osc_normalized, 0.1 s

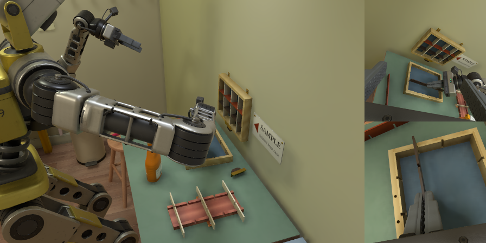R 483 -136 50, 22 55 -81, 92 -39 -1, 2. L 432 128 333, 66 -59 -46, -43 -80 41, 110. Base. Camera -51 -844 666, 48 70 -52, 81 -58 -3

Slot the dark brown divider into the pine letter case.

[0.000, 0.000, 0.000, 0.000, 0.000, 0.000, 1.00, 0.000, 0.000, 0.000, 0.000, 0.000, 0.000, -1.00, 0.000, 0.000, 0.000]
